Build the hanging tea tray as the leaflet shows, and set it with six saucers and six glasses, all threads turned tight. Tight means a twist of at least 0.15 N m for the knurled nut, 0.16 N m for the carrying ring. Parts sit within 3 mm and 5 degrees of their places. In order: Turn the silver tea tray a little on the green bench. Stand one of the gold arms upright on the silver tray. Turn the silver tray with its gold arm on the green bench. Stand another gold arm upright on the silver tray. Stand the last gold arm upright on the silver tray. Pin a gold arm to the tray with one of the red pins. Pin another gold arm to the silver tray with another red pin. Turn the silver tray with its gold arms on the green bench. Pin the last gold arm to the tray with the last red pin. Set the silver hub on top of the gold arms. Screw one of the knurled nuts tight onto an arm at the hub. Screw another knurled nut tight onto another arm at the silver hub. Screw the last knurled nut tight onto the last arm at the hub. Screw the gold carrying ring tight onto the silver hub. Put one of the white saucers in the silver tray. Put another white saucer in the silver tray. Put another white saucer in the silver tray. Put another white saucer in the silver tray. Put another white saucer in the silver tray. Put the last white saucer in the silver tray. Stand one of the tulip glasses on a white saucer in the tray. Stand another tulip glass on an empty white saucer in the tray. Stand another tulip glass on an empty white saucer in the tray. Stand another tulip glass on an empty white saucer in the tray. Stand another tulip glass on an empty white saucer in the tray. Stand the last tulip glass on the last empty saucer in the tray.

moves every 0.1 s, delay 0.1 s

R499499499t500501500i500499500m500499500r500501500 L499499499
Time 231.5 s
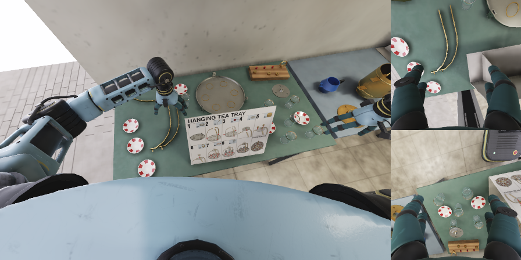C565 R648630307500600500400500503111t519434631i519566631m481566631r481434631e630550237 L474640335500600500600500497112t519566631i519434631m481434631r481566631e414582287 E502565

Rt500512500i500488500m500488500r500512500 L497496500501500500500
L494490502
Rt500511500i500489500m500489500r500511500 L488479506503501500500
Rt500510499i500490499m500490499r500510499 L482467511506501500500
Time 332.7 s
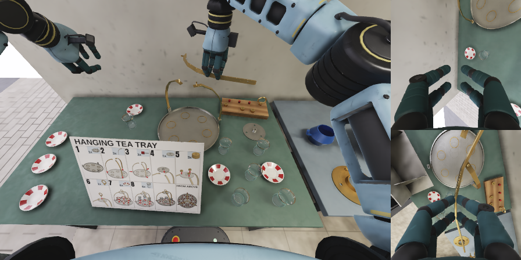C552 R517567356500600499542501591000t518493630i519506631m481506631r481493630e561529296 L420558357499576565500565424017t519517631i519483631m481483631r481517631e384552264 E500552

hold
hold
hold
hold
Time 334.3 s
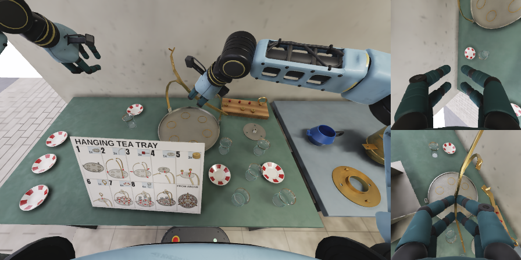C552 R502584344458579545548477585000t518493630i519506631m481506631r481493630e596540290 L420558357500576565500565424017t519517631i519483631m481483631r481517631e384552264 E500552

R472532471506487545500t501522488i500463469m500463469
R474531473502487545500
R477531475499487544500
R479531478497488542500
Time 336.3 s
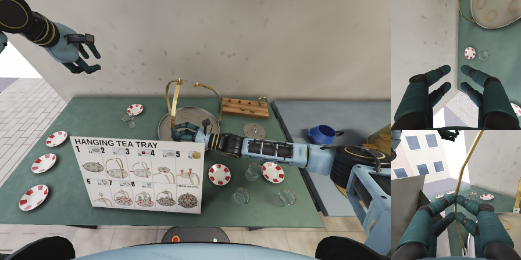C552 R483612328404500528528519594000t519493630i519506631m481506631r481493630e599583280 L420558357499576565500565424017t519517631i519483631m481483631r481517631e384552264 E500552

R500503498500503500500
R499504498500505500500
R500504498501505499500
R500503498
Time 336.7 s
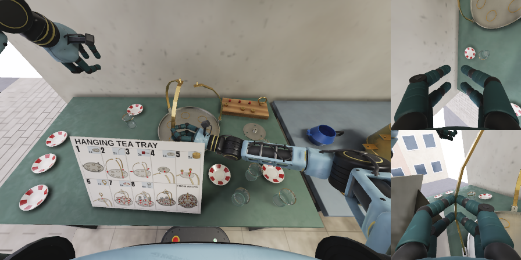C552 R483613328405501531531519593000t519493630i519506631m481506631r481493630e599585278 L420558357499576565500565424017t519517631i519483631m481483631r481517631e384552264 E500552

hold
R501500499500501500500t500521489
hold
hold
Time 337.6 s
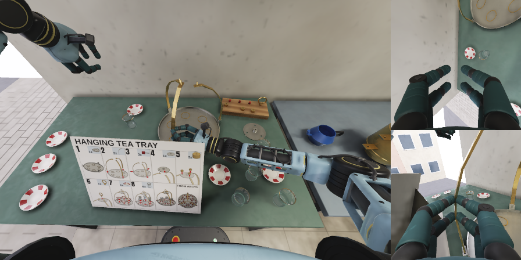C552 R482614327406501534534518592000t519493630i519506631m481506631r481493630e599589276 L420558357499576565500565424017t519517631i519483631m481483631r481517631e384552264 E500552

R501506499
R501506499
R500506499
R500506499
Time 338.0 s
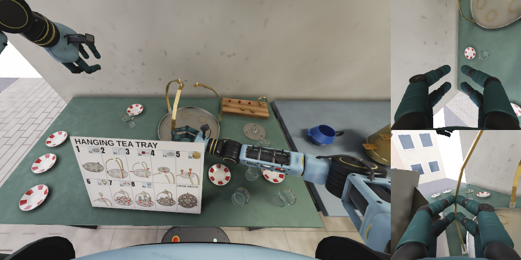C552 R482616328406501534534518592000t519493630i519506631m481506631r481493630e599589276 L420558357499576565500565424017t519517631i519483631m481483631r481517631e384552264 E500552

R500507499
R501507499
R500506498
R500506498
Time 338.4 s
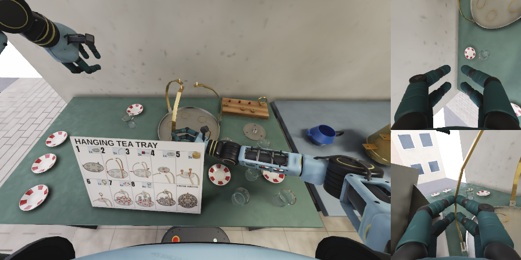C552 R482619328406501534534518592000t519493630i519506631m481506631r481493630e598590276 L420558357499576565500565424017t519517631i519483631m481483631r481517631e384552264 E500552

R500506499
R501507499500501501500
R501507499
R501507498
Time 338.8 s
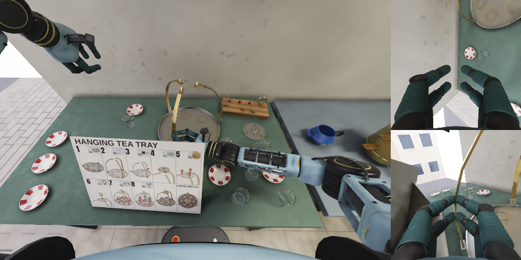C552 R482621327406501534534518592000t519493630i519506631m481506631r481493630e597591276 L420558357499576565500565424017t519517631i519483631m481483631r481517631e384552264 E500552

R500506499
R500506499
R500505499
hold
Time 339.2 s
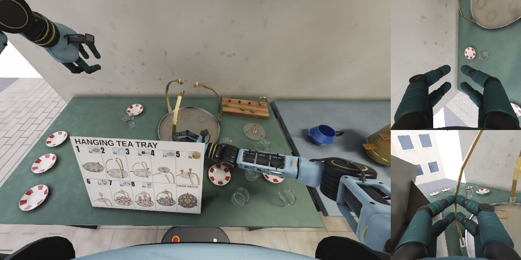C552 R482623327406501535534519592000t519493630i519506631m481506631r481493630e596592275 L420558357499576565500565424017t519517631i519483631m481483631r481517631e384552264 E500552

hold
hold
R500499499
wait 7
Rt500515492i500471480m500471480r500526483
Rt500505498i500491495m500491495r500508496
Rt500499500i500501500m500501500r500499500
Rt500497500i500503500m500503500r500497500
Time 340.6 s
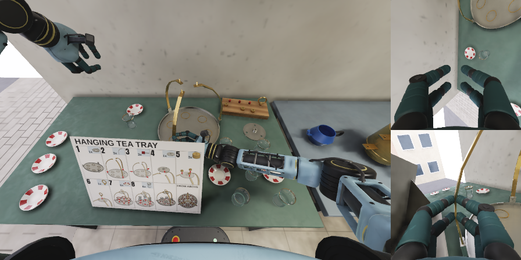C552 R482624327406501535534519592000t519492631i519507631m481507631r481492631e596592275 L420558357499576565500565424017t519517631i519483631m481483631r481517631e384552264 E500552

Rt500494500i500506500m500506500r500495500
Rt500490500i500510499m500510499r500491500
Rt500493500r500493500
Ri500505500m500505500
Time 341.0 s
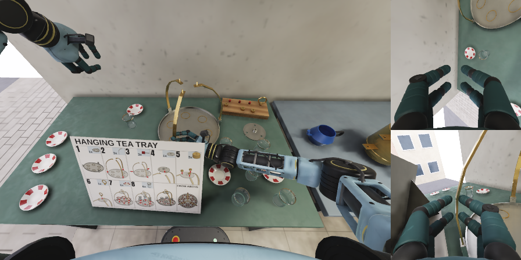C552 R482624327406501535534519592010t519486631i519513631m481512631r481487631e596592275 L420558357499576565500565424017t519517631i519483631m481483631r481517631e384552264 E500552

Rt500500501
Rt500501500
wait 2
R504500498
R507501496
R513500494
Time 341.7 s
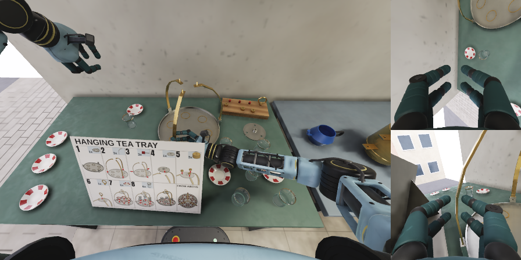C552 R482624327406501535534519592018t519483631i519518631m481517631r481483631e596592275 L420558357499576565500565424017t519517631i519483631m481483631r481517631e384552264 E500552

R518498492
R523493491
R526488491
R529481495
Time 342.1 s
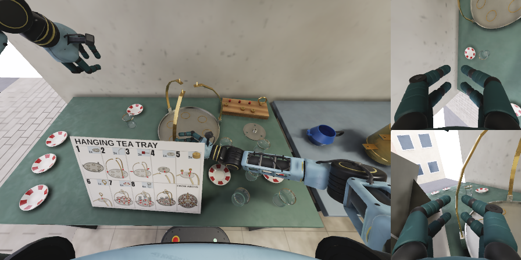C552 R487624326406501535534519592018t519483631i519518631m481517631r481483631e600591273 L420558357499576565500565424017t519517631i519483631m481483631r481517631e384552264 E500552

R533476499
R541472507
R550471513
R560471520
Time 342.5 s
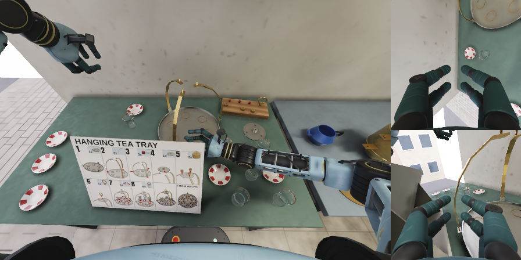C552 R498617325406501535535519592018t519483631i519518631m481517631r481483631e609583271 L420558357499576565500565424017t519517631i519483631m481483631r481517631e384552264 E500552

R567471524
R571472526
R573472527
R573472527
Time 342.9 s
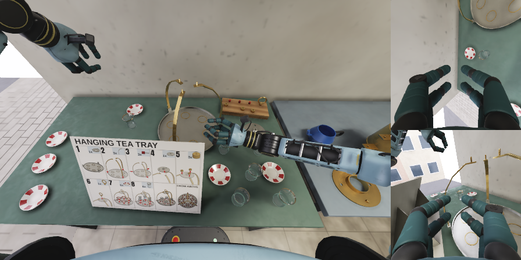C552 R518608333406501535535519592018t519483631i519518631m481517631r481483631e618570267 L419558357499576565500565424017t519517631i519483631m481483631r481517631e384552264 E500552

R572472527
R567474525
R559477522
R546482517
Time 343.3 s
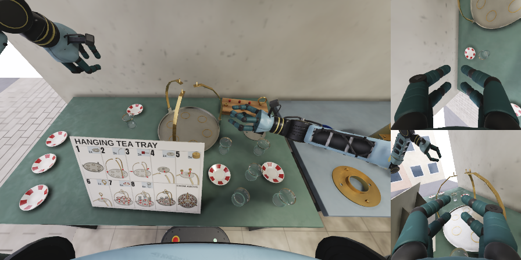C552 R541599342406501535534519592018t519483631i519518631m481517631r481483631e622561262 L419558357499576565500565424017t519517631i519483631m481483631r481517631e384552264 E500552

R532487512
R519492506
hold
hold
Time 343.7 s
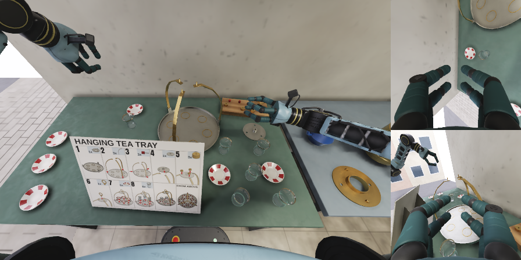C552 R553594346406501535534519592018t519483631i519518631m481517631r481483631e623559261 L419558357499576565500565424017t519517631i519483631m481483631r481517631e384552264 E500552

hold
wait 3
R499499500
hold
hold
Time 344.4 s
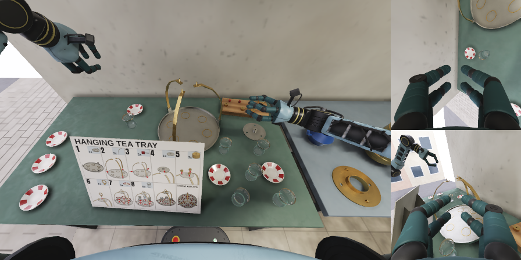C552 R554594347406501535534519592018t519483631i519518631m481517631r481483631e623559261 L419558357499576565500565424017t519517631i519483631m481483631r481517631e384552264 E500552

R499500499
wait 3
R500499499
B506498500
B516495499
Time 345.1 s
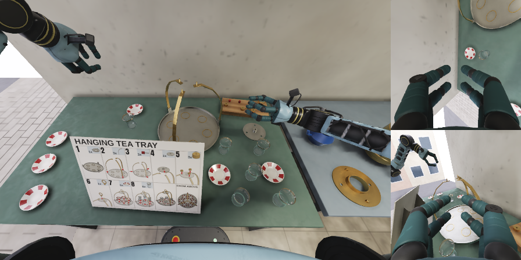C552 R554594347406500535534519592018t519483631i519518631m481517631r481483631e623559261 L419558357499576565500565424017t519517631i519483631m481483631r481517631e384552264 E500552

B528491499
B538487499
B545485499
B550483498
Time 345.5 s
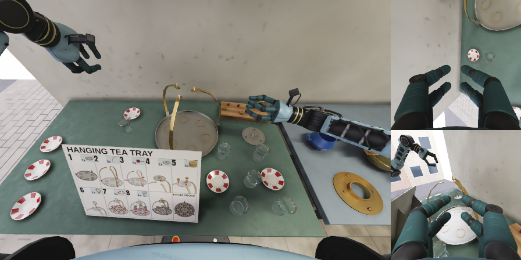C552 R554594348406501535534518592018t519483631i519518631m481517631r481483631e624560266 L420558358500576565500565424017t519517631i519483631m481483631r481517631e386552269 E500552

B552483498
B552483498
B548484498
B542486498
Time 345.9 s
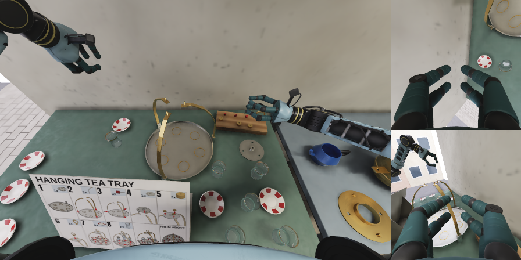C552 R554594347406501535534519592018t519483631i519518631m481517631r481483631e623559261 L419558357499576565500565424017t519517631i519483631m481483631r481517631e384552264 E500552

B534489499
B524492499
B512496500
hold
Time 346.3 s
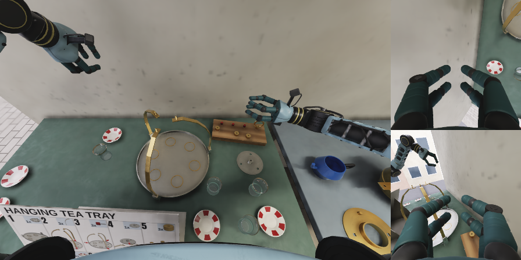C553 R554594346406500535534519592018t519483631i519518631m481517631r481483631e623559259 L419558357499576564500564424017t519517631i519483631m481483631r481517631e383552263 E500552

hold
hold
hold
hold
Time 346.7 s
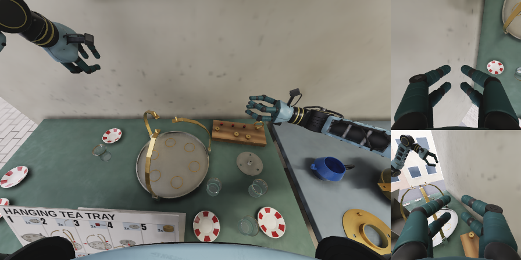C552 R554594347406500535534518592018t519483631i519518631m481517631r481483631e623559262 L419557357499576565500565424017t519517631i519483631m481483631r481517631e384552265 E500552

hold
hold
hold
hold
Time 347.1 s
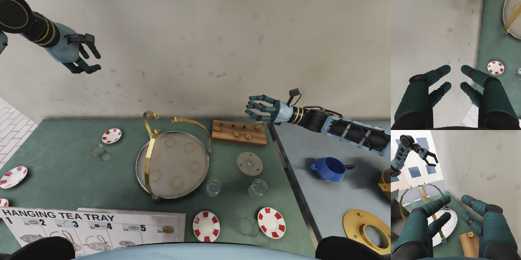C552 R554594347406501535534519592018t519483631i519518631m481517631r481483631e623559261 L419558357499576565500565424017t519517631i519483631m481483631r481517631e384552264 E500552

hold
R497505503500501498500t500498501i500501500m500502500r500498501
R494511507500502496500
R489522515499503493500t500498500r500498500
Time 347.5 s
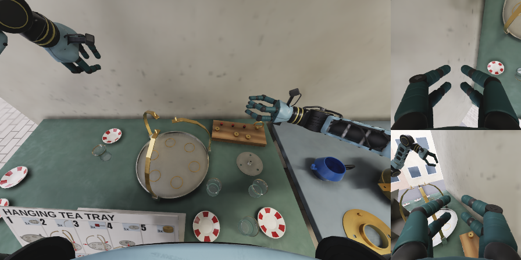C552 R553594347406501535534519592018t519483631i519518631m481518631r481482631e623559261 L419558357499576565500565424017t519517631i519483631m481483631r481517631e384552264 E500552

R484532523499504490500r500499500
R478544531499505486500
R474552536500506483500
R472556539501506482500
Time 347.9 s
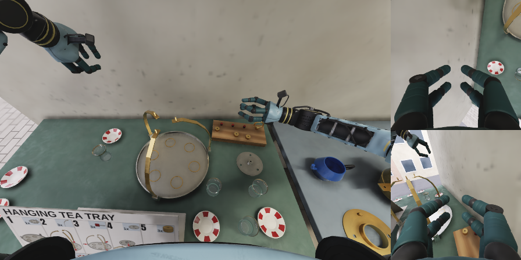C552 R549604354408510538539516591021t519481631i519519631m481519631r481481631e619562268 L419558357499576565500565424017t519517631i519483631m481483631r481517631e384552265 E500552

R473557538502506481500
R476555534502505483500
R480552527502504485500
R486545519501504489500
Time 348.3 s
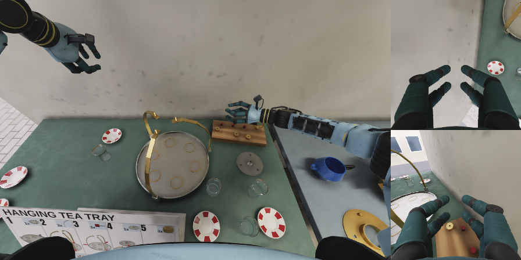C552 R540622366414526543546506589021t519481631i519519631m481519631r481481631e608568280 L420558357499576565500565424017t519517631i519483631m481483631r481517631e384552264 E500552

R491537511501503493500
R496527505
R498518501
R500510500
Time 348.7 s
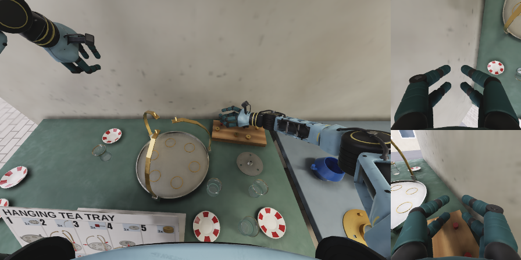C552 R537634371417533545548501588021t519481631i519519631m481519631r481481631e599574285 L420558357499576565500565424017t519517631i519483631m481483631r481517631e384552264 E500552

hold
hold
hold
hold
